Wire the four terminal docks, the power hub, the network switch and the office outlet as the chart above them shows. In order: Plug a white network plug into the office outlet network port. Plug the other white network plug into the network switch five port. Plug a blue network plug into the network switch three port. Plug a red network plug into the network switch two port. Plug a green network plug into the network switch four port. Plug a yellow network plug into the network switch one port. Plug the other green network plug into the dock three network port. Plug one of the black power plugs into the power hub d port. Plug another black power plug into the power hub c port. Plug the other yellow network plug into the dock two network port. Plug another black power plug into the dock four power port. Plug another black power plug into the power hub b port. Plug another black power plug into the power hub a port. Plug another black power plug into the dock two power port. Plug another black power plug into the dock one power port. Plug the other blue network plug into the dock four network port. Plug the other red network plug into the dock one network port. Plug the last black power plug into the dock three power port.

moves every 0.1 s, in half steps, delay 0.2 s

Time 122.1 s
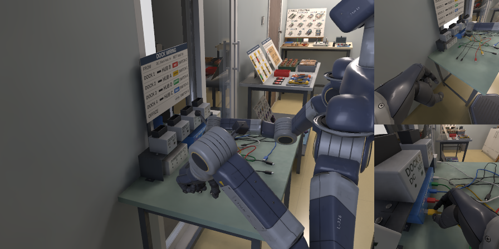C522 R514670595449580533559505580000t510537623i516560625m506545563r490543556l478542551e599633534 L509611405529593524563500423014t515474624i516432626m506457574r490459566l479461559e552619337

hold
R494500497500502500500t508534482i506464479
R488500495t509536480i507462477
R484498495500502500500t509538479i507460475
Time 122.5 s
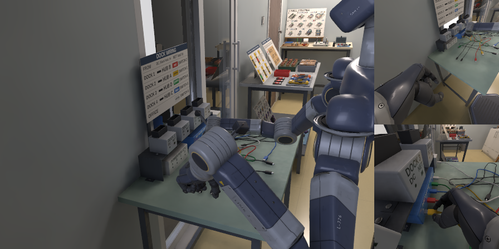C522 R514670596449580533560505580000t511537623i517560626m506545563r490543556l478542551e599633534 L509611405529593524563500423014t515474624i516432626m506457574r490459566l479461559e552619337

R482498494t510537480
R486498495500500502500
hold
Rt510535481i509457474
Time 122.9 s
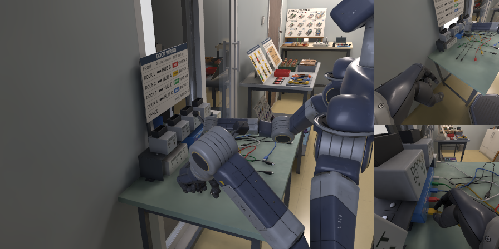C522 R512670595451580534562505579000t511539622i516562626m506545563r490543556l478542551e596631534 L509611405529593524563500422014t515474624i516432626m506457574r490459566l479461559e552619337

hold
hold
R492498499
R492498501
